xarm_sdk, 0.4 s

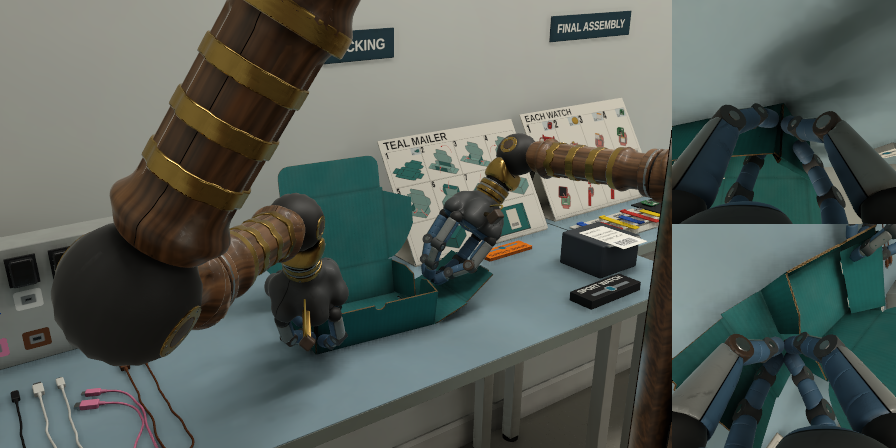R 621 -169 69, 7 65 -76, 95 18 25, 7, tips 0 -13 179, 14 0 179, 0 13 179, -13 0 179. L 581 124 47, 40 -26 -88, -22 90 -37, 32, tips 0 9 177, 21 -2 178, -2 -43 186, -36 -5 177. Base. Camera -293 558 590, 82 -46 -34, -50 -87 -4
right.set_servo_cartesian([620.9, -168.7, 68.5, 161.9, -37.1, 111.9])
right.set_gripper_position(29)
right.move_thumb(0.0, -12.9, 178.9)
right.move_index(13.7, 0.0, 179.1)
right.move_middle(-0.2, 13.4, 179.2)
right.move_ring(-13.5, 0.0, 179.2)
left.set_servo_cartesian([580.6, 124.1, 47.0, -157.1, 17.6, -159.1])
left.set_gripper_position(139)
left.move_thumb(0.0, 8.8, 176.7)
left.move_index(20.9, -1.6, 178.3)
left.move_middle(-2.1, -42.8, 186.2)
left.move_ring(-35.6, -4.9, 176.9)
base.move(0.0, 0.0, 0.0)

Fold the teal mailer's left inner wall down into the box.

right.set_servo_cartesian([620.2, -167.5, 66.5, 175.7, -48.6, 89.2])
right.set_gripper_position(25)
right.move_thumb(0.0, -13.1, 179.1)
right.move_index(13.5, -0.7, 179.5)
right.move_middle(-0.3, 12.9, 179.1)
right.move_ring(-13.2, 0.0, 178.4)
left.set_servo_cartesian([580.6, 124.2, 46.8, -157.2, 17.5, -159.1])
left.set_gripper_position(75)
left.move_thumb(0.0, 2.2, 172.8)
left.move_index(12.9, -2.1, 174.6)
left.move_middle(0.3, -33.7, 183.9)
left.move_ring(-36.1, -4.8, 177.2)
base.move(0.0, -0.1, 0.0)
